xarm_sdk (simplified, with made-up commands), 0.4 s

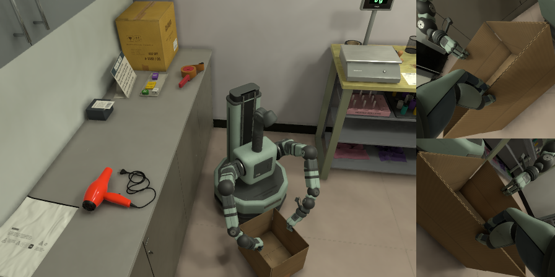R 481 -306 243, 1 0 -100, -1 100 0, 0, tips 13 31 104, 18 43 106, 3 44 105, -11 43 103. L 473 -45 244, -1 0 -100, -1 100 0, 0, tips 13 -32 104, 18 -43 105, 3 -44 105, -10 -44 102. Base. Camera 1232 -957 1895, -68 35 -64, 49 87 -4
right.set_servo_cartesian([481.1, -305.7, 242.5, -179.8, 0.4, -179.3])
right.set_gripper_position(0)
right.move_thumb(12.7, 31.4, 104.2)
right.move_index(17.7, 42.9, 105.7)
right.move_middle(3.3, 43.8, 105.0)
right.move_ring(-10.6, 43.0, 102.9)
left.set_servo_cartesian([472.7, -45.1, 244.1, 179.8, -0.5, -179.7])
left.set_gripper_position(0)
left.move_thumb(12.8, -31.9, 104.4)
left.move_index(18.0, -43.1, 105.5)
left.move_middle(2.9, -44.2, 104.8)
left.move_ring(-10.4, -44.2, 101.9)
base.move(0.0, 0.0, 0.0)

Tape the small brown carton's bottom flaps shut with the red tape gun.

right.set_servo_cartesian([485.2, -296.6, 291.1, -179.8, 0.3, -179.4])
right.move_thumb(14.4, 44.6, 99.4)
right.move_index(16.9, 35.5, 102.9)
right.move_middle(3.4, 41.8, 104.0)
right.move_ring(-10.1, 40.2, 101.9)
left.set_servo_cartesian([476.8, -36.2, 292.0, 179.8, -0.6, -179.7])
left.move_thumb(13.9, -44.7, 99.8)
left.move_index(16.9, -34.4, 101.8)
left.move_middle(3.1, -41.5, 103.7)
left.move_ring(-9.8, -43.6, 101.9)
